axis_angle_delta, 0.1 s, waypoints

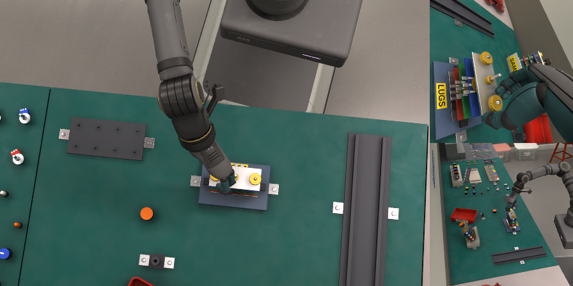R 511 -13 113, 12 -5 -99, 63 77 4, 33, tips 13 16 104, 17 62 105, 3 62 105. Base. Camera 703 50 1344, -20 -6 -98, -27 96 -1

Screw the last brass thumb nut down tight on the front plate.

position: 0.0 0.0 0.0; rotation: -0.77 0.00 0.63 0.2; gripper: 3.3; thumb: 0.0 0.0 0.0; index: 0.0 0.0 0.0; middle: 0.0 0.1 0.0
base: 0.0 0.0 0.0
